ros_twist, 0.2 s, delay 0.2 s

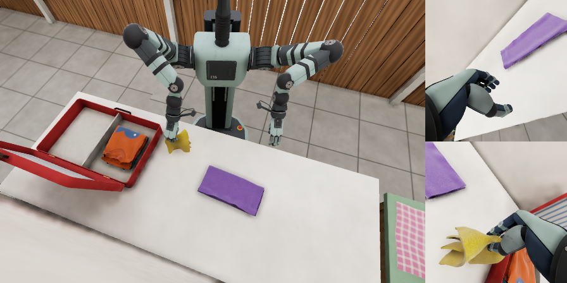R 448 -208 155, -7 3 -100, 95 -30 -7, 5, tips 1 21 104, 18 36 103, 5 41 106, -10 41 103. L 431 242 164, 0 0 -100, -100 0 0, 50, tips 12 -8 104, 18 -71 105, 3 -71 105, -11 -71 102. Base. Camera 968 -15 1082, -48 -2 -87, -3 100 0

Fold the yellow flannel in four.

right_twist: {linear: {x: -0.037, y: -0.002, z: -0.067}, angular: {x: 0.07, y: 0.20, z: -0.06}}
right_gripper: {position: 0.000}
right_thumb: {thumb_x: 0.000, thumb_y: 0.000, thumb_z: 0.000}
right_index: {index_x: 0.000, index_y: 0.000, index_z: 0.000}
right_middle: {middle_x: 0.000, middle_y: 0.000, middle_z: 0.000}
right_ring: {ring_x: 0.000, ring_y: 0.000, ring_z: 0.000}
left_twist: {linear: {x: 0.000, y: 0.000, z: 0.000}, angular: {x: 0.00, y: 0.00, z: 0.00}}
left_gripper: {position: 0.050}
left_thumb: {thumb_x: 0.000, thumb_y: 0.000, thumb_z: 0.000}
left_index: {index_x: 0.000, index_y: 0.000, index_z: 0.000}
left_middle: {middle_x: 0.000, middle_y: 0.000, middle_z: 0.000}
left_ring: {ring_x: 0.000, ring_y: 0.000, ring_z: 0.000}
cmd_vel: {linear: {x: 0.000, y: 0.000}, angular: {z: 0.00}}
